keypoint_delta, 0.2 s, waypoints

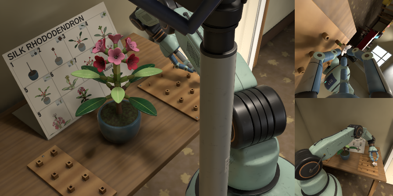R 166 937 1225, 72 62 -33, 56 -79 -25, 18, tips 0 -17 147, 14 9 147, -15 9 147. Base. Camera 1016, 0 66 75, 100 0 0

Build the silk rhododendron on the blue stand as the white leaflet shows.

R511509492499504504505497502t500499500i500500500m499501500
